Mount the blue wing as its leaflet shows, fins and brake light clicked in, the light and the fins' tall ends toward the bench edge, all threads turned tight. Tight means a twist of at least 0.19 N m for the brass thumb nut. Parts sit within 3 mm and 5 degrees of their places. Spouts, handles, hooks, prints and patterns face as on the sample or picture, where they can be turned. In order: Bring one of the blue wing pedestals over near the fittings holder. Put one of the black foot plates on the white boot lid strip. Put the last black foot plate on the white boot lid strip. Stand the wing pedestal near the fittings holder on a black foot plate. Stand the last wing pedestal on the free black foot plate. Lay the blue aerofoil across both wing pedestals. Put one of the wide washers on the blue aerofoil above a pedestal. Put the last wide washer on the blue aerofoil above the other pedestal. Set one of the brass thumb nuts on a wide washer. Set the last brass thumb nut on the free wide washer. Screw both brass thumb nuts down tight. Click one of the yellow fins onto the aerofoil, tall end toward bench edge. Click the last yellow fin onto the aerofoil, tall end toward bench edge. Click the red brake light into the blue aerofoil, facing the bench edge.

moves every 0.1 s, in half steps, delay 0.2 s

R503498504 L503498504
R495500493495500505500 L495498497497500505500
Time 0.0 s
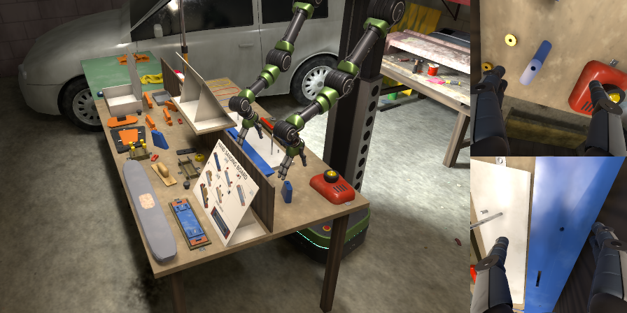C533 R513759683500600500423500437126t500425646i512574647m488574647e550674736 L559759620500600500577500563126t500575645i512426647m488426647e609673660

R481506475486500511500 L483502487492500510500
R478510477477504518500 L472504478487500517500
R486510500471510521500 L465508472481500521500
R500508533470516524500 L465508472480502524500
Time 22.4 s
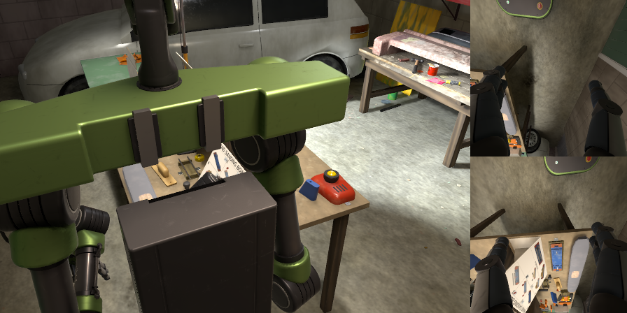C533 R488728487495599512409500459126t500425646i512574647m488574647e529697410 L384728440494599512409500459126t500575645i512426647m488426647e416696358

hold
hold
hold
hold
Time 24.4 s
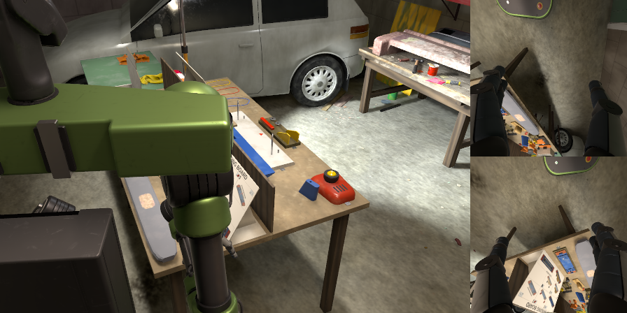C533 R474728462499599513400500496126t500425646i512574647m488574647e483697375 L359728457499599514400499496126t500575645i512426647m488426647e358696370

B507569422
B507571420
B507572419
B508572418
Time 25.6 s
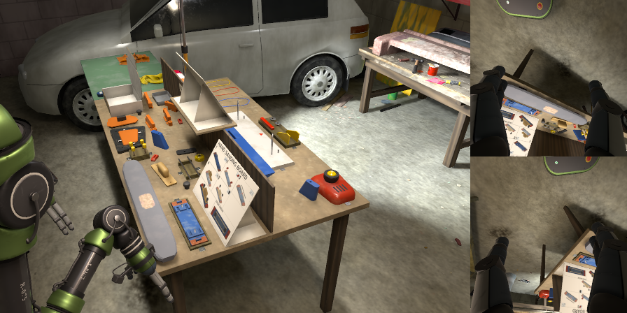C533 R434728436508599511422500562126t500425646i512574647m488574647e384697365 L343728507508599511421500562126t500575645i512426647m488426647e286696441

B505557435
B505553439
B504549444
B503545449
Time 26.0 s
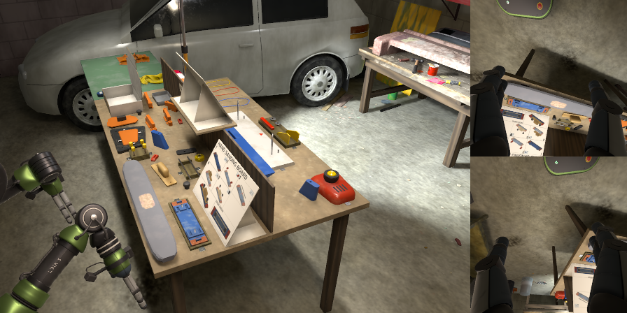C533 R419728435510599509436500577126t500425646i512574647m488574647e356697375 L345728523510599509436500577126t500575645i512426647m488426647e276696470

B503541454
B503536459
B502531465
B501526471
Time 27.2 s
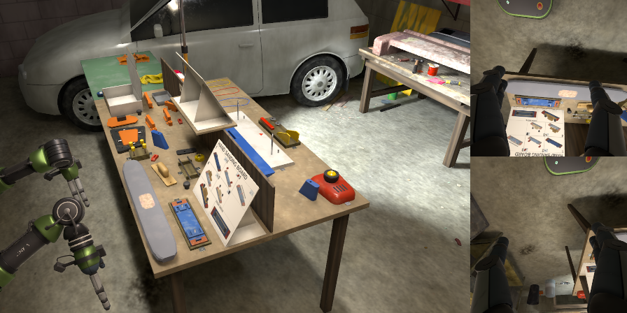C533 R401728438512599505459500591126t500425646i512574647m488574647e324697396 L353728542512599506458500591126t500575645i512426647m488426647e272696509

B503524500
B504529500
B505533500
B505538500
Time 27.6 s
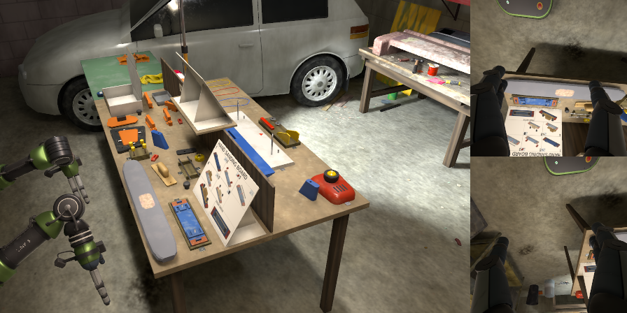C533 R399729443512599506459500591126t500425646i512574647m488574647e322697403 L351728548512599506458499591126t500575645i512426647m488426647e269696516

B505542499
B506546499
B507550500
B508555500
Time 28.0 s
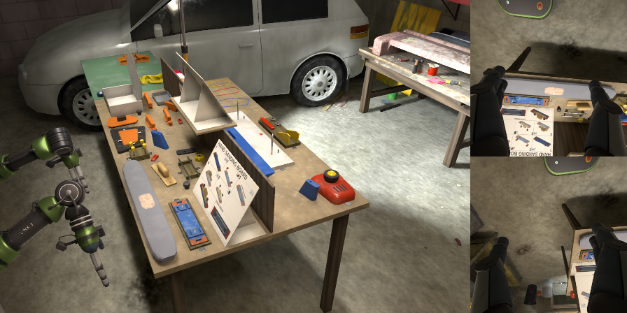C533 R395729459512599506459500591126t500425646i512574647m488574647e317697418 L346728563512599506458499591126t500575645i512426647m488426647e265696531

B508558500
B508561500
B508563500
B509566499
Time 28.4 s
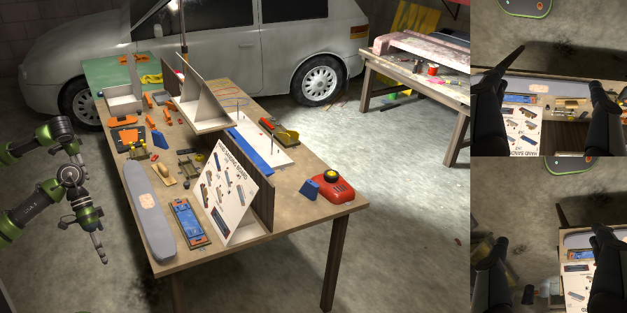C533 R388729481512599506459500591126t500425646i512574647m488574647e311697440 L340728585512599506458499591126t500575645i512426647m488426647e258696553

B509568499
B509570500
B509571500
B510572500
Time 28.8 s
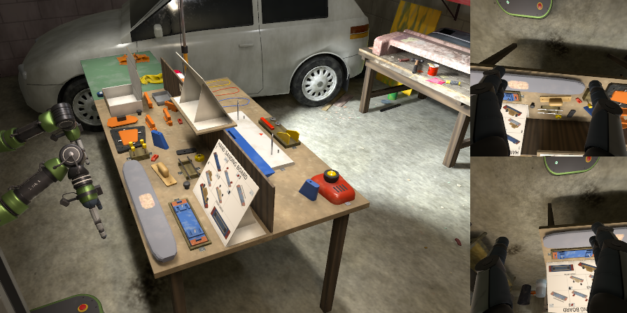C533 R380729508512599506459500591126t500425646i512574647m488574647e302697467 L332728612512599506459499591126t500575645i512426647m488426647e250696580

B510572499
B510572499
B510572500
B510571500
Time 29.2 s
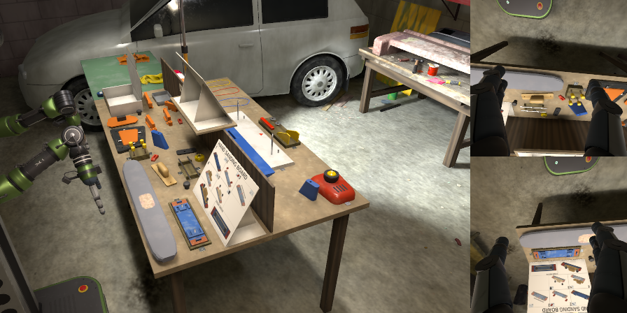C533 R370728538512599505459500591126t500425646i512574647m488574647e293697497 L323728642512599506459500591126t500575645i512426647m488426647e241696610

B509570500
B509568499
B509567499
B509564500
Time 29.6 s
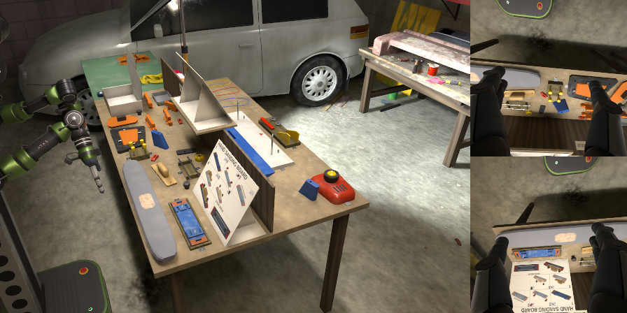C533 R362729567512599505459500591126t500425646i512574647m488574647e285697526 L314728672512599506459500591126t500575645i512426647m488426647e232696639

B508562500
B507558500
B507555499
B507551500
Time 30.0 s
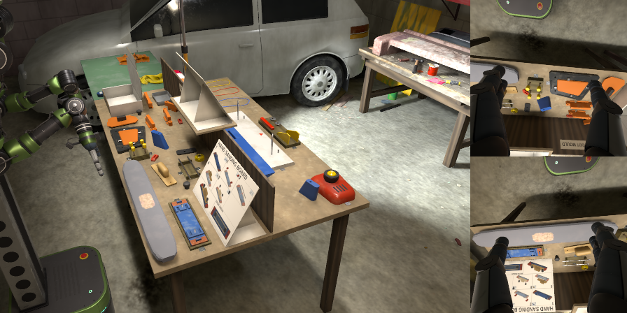C533 R354728594512599505459500591126t500425646i512574647m488574647e276697553 L306728698512599506459500591126t500575645i512426647m488426647e224696666

B507548500
B506543500
B505539499
B504534500
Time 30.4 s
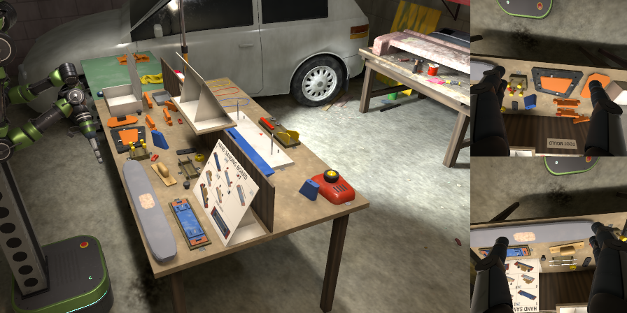C533 R347728615512599505459500591126t500425646i512574647m488574647e270697575 L299728720512599506459500591126t500575645i512426647m488426647e218696688

B504529500
B504524500
B503519500
B502514500
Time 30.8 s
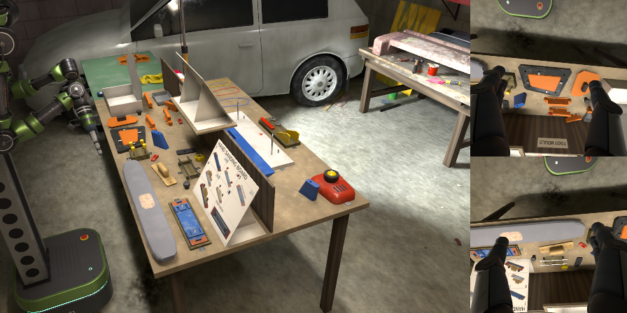C533 R343728630512599505459500591126t500425646i512574647m488574647e265697589 L295728735512599506459500591126t500575645i512426647m488426647e214696702

B501508500
hold
hold
hold
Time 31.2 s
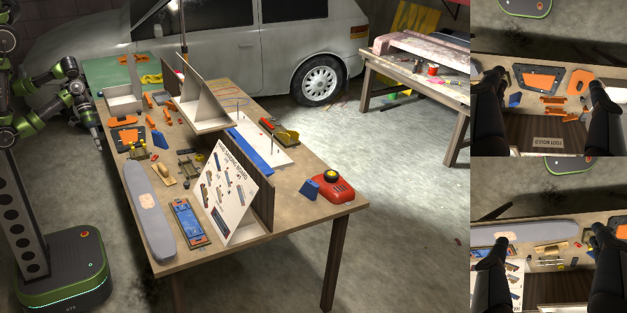C533 R341728636512599505459500591126t500425646i512574647m488574647e264697595 L293728741512599506459500591126t500575645i512426647m488426647e212696708

B503498500
B512492500
B523484500
B534476499
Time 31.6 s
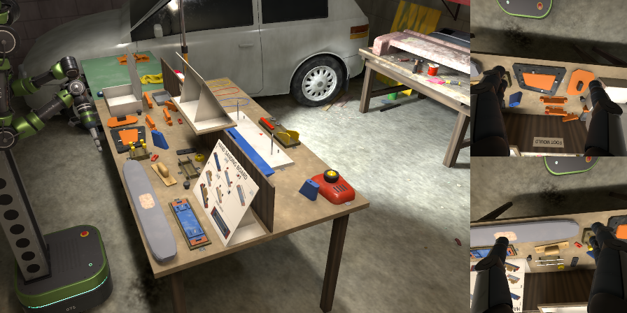C533 R341728635512599506459500591126t500425646i512574647m488574647e264697595 L294728740512599506459499591126t500575645i512426647m488426647e212696708

B542469499
B548465499
B551463499
B550463499
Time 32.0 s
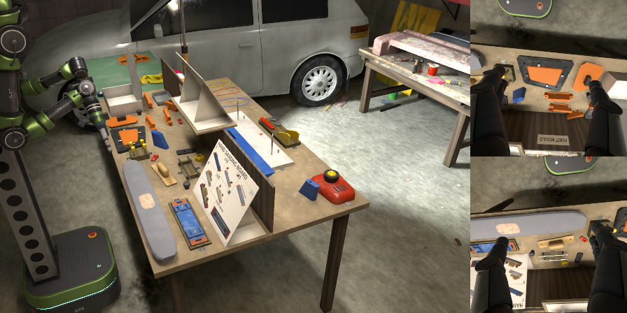C533 R356728633513599505459500591126t500425646i512574647m488574647e280697592 L309728737513599506459500591126t500575645i512426647m488426647e228697705

B546466499
B540471499
B532477499
B522485500
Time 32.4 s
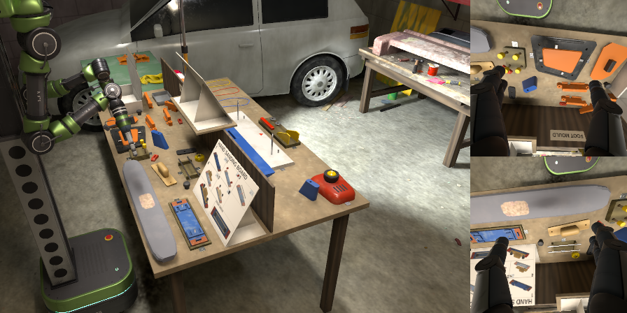C533 R384729626512599505460500592126t500425646i512574647m488574647e305697586 L337728731512599506459499591126t500575645i512426647m488426647e254696700

B510493500
hold
hold
hold
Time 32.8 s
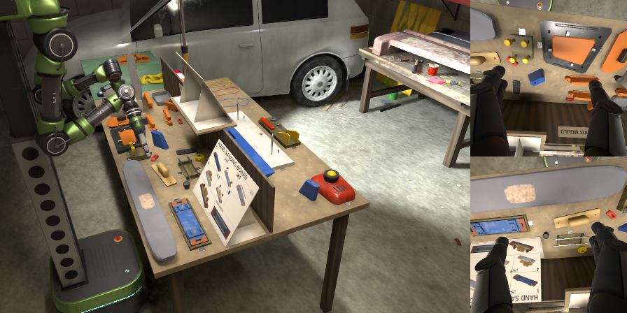C533 R396729623512599506460500592126t500425646i512574647m488574647e317696583 L349728728512599506459499591126t500575645i512426647m488426647e266696697

hold
hold
hold
hold
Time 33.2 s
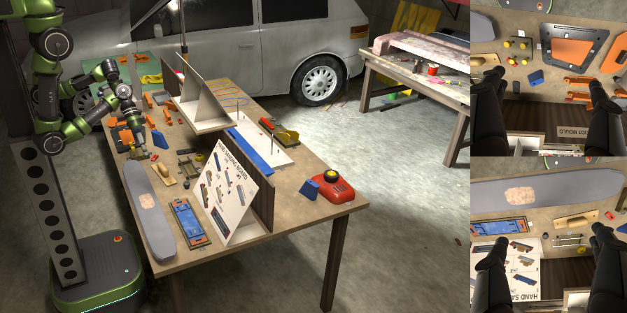C533 R393728624513599505460500592126t500425646i512574647m488574647e317697584 L346728729513599506460500591126t500575645i512426647m488426647e266696697

hold
hold
hold
R498508500e500508500 L498508500e500508500
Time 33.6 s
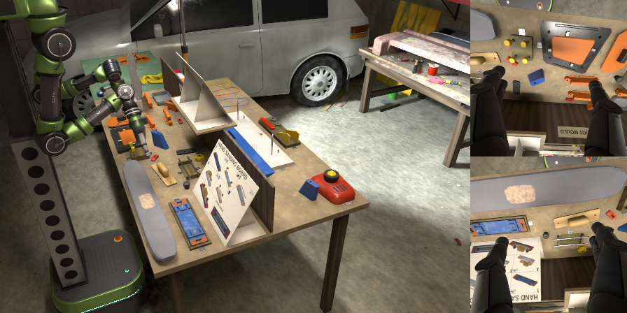C533 R395729624512599505460500592126t500425646i512574647m488574647e317697584 L348728729512599506460499591126t500575645i512426647m488426647e266696697

R500524500e500524500 L500524500e500524500
R500542500e500540500 L500542500e500540500
R500554498e500550500 L500554498e498550500
R500556498e500554500 L500556498e500554500
